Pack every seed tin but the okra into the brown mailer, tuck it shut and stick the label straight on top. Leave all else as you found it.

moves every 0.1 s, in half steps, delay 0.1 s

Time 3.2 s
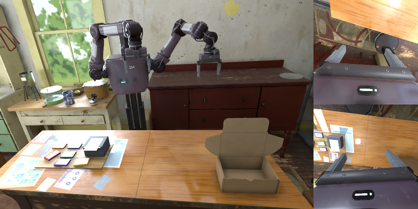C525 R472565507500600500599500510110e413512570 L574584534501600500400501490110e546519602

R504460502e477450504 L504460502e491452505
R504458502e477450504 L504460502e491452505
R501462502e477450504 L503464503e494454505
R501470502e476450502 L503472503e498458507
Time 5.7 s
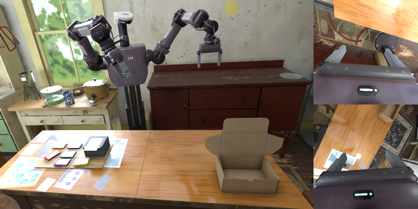C525 R456565459543589488523477405110e385516535 L574572533500600500400501490110e546506603

R337630394543622482500
R320648419544622487500e403598459
R304664448545622494500e406602472
R296668478543618501500e415598486
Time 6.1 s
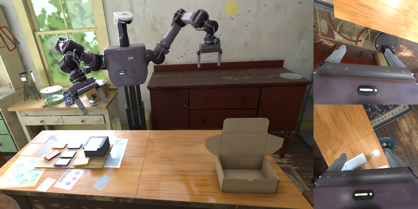C525 R418595437539590479435510425110e368536525 L574572534500600500400500490110e547506603

R298664511541612505500
R308654539539602509500
R322638561534592513500
R343616572529580515500e450566516
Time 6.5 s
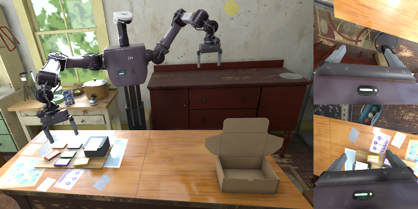C525 R379626439521596483402520492110e357550525 L574572534501600500400501490110e547506603

R367594575526566515500e460558515
R395572570520552514500e470546514
R424552559516540513500e476532509
R454532541511526509500e490524503
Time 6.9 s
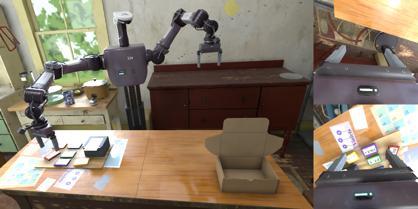C525 R348648453504600495411506545110e347561529 L574571534501600500400501490110e547506603

R481514521
R499504508501502502500
hold
R505498506
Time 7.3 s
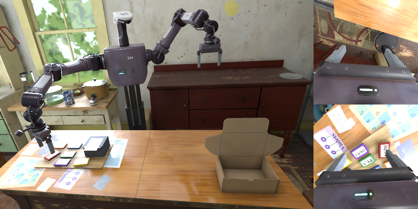C525 R342652458500600500417500555110e345563530 L574572534501600500400501490110e547506602

hold
B501502501
B503507505
B507514510
